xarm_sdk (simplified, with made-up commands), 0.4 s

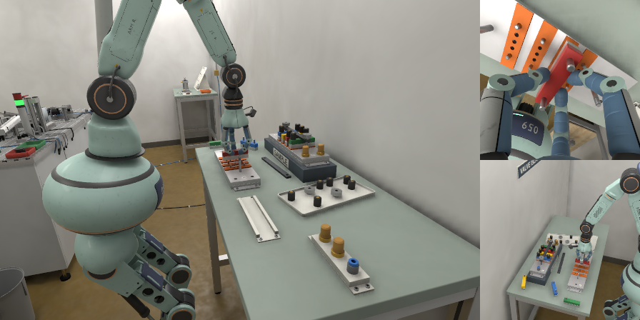R 324 16 78, 0 4 -100, 1 -100 -4, 22, tips 0 -22 146, 14 10 144, -14 10 144. Base. Camera 125 -886 390, 22 91 -35, 97 -25 -4
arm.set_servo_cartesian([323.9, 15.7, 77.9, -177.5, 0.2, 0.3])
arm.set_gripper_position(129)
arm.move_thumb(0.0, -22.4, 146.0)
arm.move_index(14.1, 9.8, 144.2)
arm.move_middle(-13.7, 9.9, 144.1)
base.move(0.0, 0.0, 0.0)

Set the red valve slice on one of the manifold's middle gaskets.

arm.set_servo_cartesian([323.9, 15.9, 76.5, -177.2, 0.1, 0.3])
arm.set_gripper_position(41)
arm.move_thumb(0.0, -16.1, 143.5)
arm.move_index(12.9, 6.1, 143.0)
arm.move_middle(-11.9, 6.4, 142.5)
base.move(0.0, -0.1, 0.0)
